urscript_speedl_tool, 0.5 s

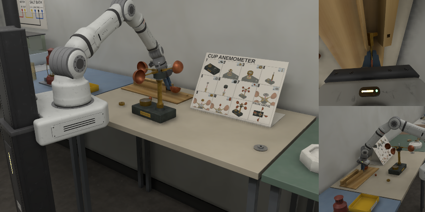R 47 550 1825, 32 94 11, 63 -30 72, 5. Base. Camera 594, -1 34 94, 100 2 0

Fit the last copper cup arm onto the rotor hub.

speedl(in_tool([-0.091, 0.008, -0.146, 0.17, -0.11, -0.12]), a=5)
rq_move(255)
set_base([0.000, 0.000, 0.000])
